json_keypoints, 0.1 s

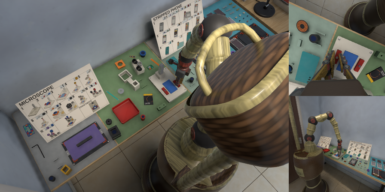R 366 -314 848, 0 1 -100, -25 97 0, 14. Base. Camera 42 404 2092, 29 -35 -89, -73 -68 3
{"arm": {"points": [365.1, -314.2, 968.5, 369.8, -330.1, 848.4, 361.2, -296.9, 848.6]}, "base": [0.0, 0.0, 0.000]}

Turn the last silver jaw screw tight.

{"arm": {"points": [367.4, -317.3, 968.8, 379.1, -328.8, 848.7, 355.5, -303.9, 848.9]}, "base": [0.1, 0.2, 0.000]}
